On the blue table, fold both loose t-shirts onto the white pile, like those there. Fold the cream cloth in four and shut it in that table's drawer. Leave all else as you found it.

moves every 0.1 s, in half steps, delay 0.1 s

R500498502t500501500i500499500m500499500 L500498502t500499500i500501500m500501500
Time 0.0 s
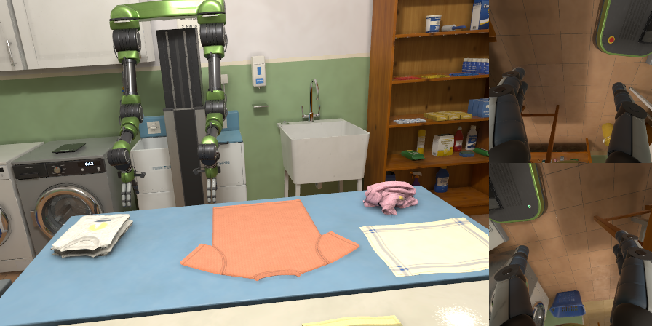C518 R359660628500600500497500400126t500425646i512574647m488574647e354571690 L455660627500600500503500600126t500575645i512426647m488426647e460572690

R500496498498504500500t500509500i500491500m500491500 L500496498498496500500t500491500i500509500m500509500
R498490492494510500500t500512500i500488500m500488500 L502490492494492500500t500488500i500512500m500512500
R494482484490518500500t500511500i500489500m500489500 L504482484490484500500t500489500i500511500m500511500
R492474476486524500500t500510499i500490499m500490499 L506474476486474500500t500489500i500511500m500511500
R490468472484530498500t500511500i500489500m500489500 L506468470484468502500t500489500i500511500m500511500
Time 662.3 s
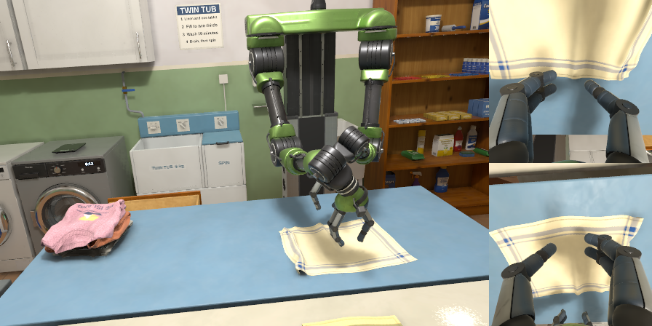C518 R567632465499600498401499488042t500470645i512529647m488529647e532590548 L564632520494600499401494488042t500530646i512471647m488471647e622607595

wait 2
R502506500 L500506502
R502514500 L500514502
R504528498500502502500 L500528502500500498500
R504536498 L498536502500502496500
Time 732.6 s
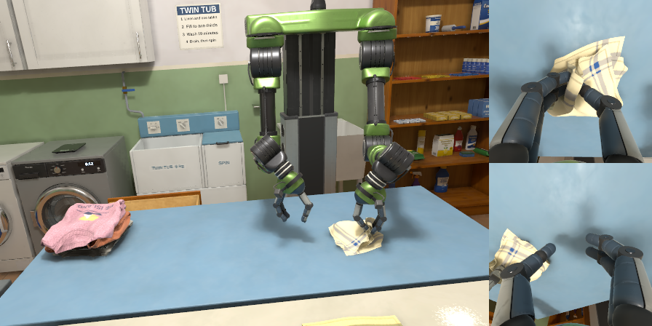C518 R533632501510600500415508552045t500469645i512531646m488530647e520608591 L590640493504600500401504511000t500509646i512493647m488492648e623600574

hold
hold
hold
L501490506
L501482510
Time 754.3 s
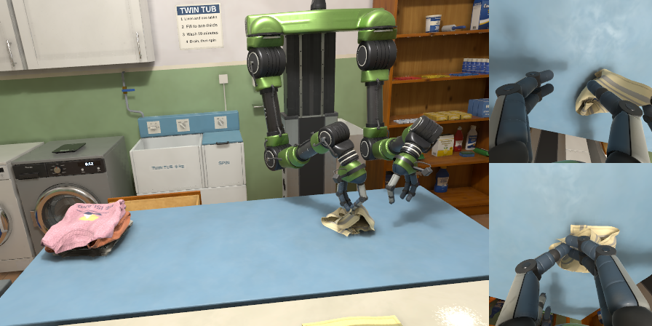C518 R578624505499600501432499573000t500491643i512501646m488502646e530607586 L622627516490600500413492451051t500534645i512467646m488467646e632608603

R496440504498492500500
R494440503496492500500
R492442503
R490442503496496500500
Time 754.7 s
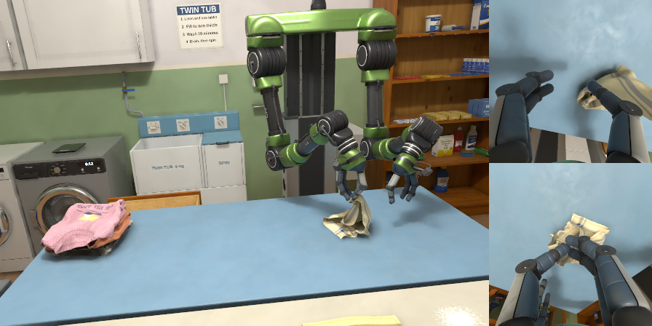C518 R578615505499600499429500571000t500491643i512501646m488502646e532606583 L622627516490600500413492451051t500534645i512467646m488467646e632608603

R488442503496496500500
R484442502496494500500
R482444500496494500500
R482450500496496500500
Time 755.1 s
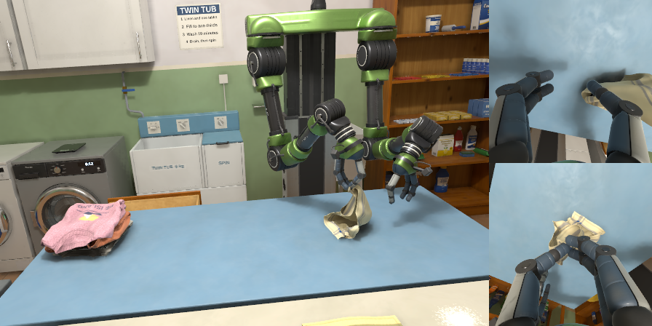C518 R576606505500600496427502569000t500491643i512501646m488502646e533605579 L622627516490600500413492451051t500534645i512467646m488467646e632608603

R484458500
R488468503498498500500
R490476501498498500500
R494486501
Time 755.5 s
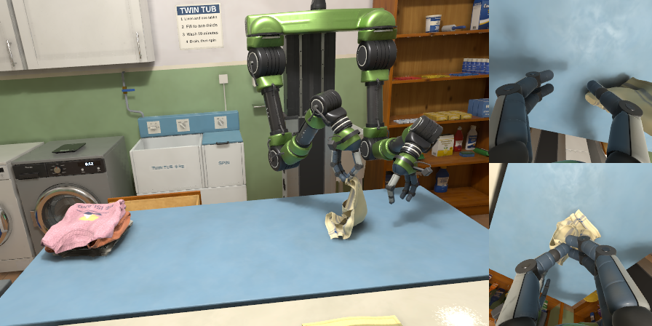C518 R573600505500600495427504568000t500491643i512501646m488502646e534604576 L622627516490600500413492451051t500534645i512467646m488467646e632608603

hold
hold
hold
hold
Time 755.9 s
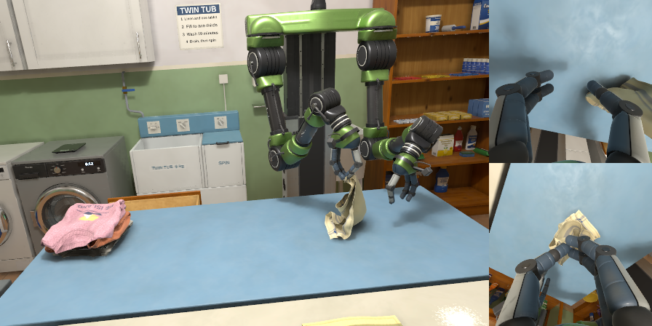C518 R573599505500600495426504568000t500491643i512501646m488502646e534604576 L622627516490600500413492451051t500534645i512467646m488467646e632608603

hold
hold
hold
hold
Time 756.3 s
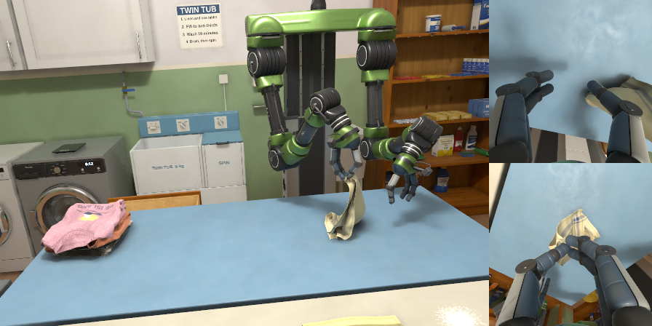C518 R573599505500600495426504568000t500491643i512501646m488502646e534604576 L622627516490600500413492451051t500534645i512467646m488467646e632608603

hold
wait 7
R500496502 L500498502
R500490502e500492498 L500490502e500492498
R500478502e500480498 L500478502e500480498
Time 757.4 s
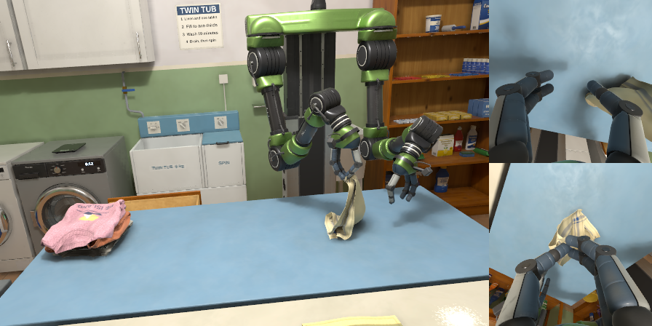C518 R573599505500600495426504568000t500491643i512501646m488502646e534604576 L622627516490600500413492451051t500534645i512467646m488467646e632608603

R498462504e500464500 L500462502e500464498
R498446504e500450496 L500446502e500452496
R498432504e503442490 L498432502e501444494
R500432502e503440492 L498432502e501442494
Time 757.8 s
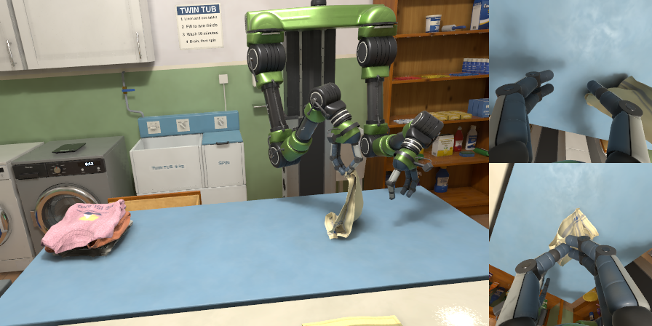C518 R573593505500600495426504568000t500491643i512501646m488502646e534597575 L622621516490600500413492451051t500534645i512467646m488467646e632602603

R500436502e503440494 L498438502e500442496
R500442502e500442498 L500442502e500442498
R500440502e500442498 L500440502e500442498
R500442502e500442498 L500440502e500442498
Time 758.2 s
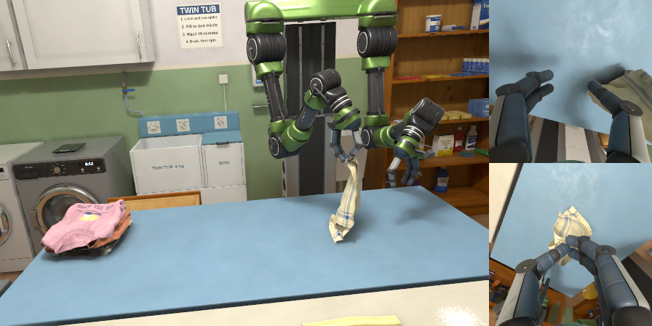C518 R573583505500600495426504568000t500491643i512501646m488502646e534588575 L622611516490600500413492451051t500534645i512467646m488467646e632593602

R500442502e500442500 L500442502e500442500
R498440502e500442498 L500442502e500442498
R498442502e500442500 L500444502e500442500
R498440502e500442498 L498442502e500442498
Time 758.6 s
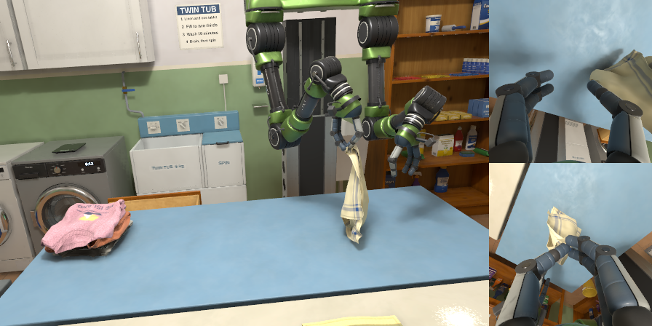C518 R573574505500600495426504568000t500491643i512501646m488502646e534579575 L622601516490600500413492451051t500534645i512467646m488467646e632583602

R500446502e500444502 L498444502e500442500
R500454502e495446508 L498454502e500444504
R500470502e495462508 L500470502e500458504
hold
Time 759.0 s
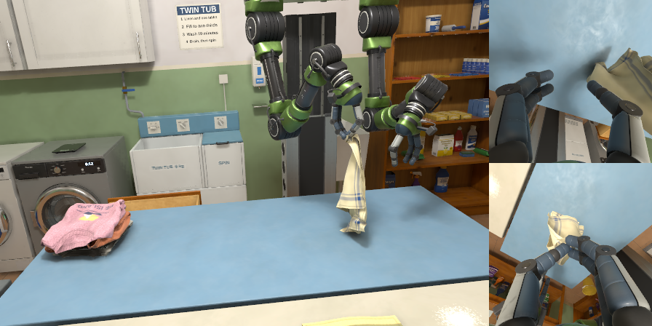C518 R573565505500600495426504568000t500491643i512501646m488502646e534570576 L622593516490600500413492451051t500534645i512467646m488467646e632574603

hold
hold
hold
hold
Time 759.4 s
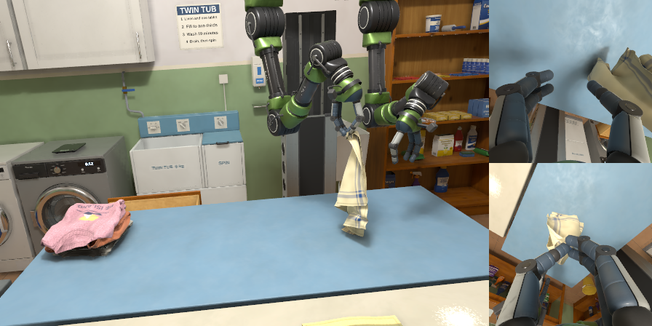C518 R573564505500600495426504568000t500491643i512501646m488502646e534569576 L622592516490600500413492451051t500534645i512467646m488467646e632574603

hold
hold
hold
hold
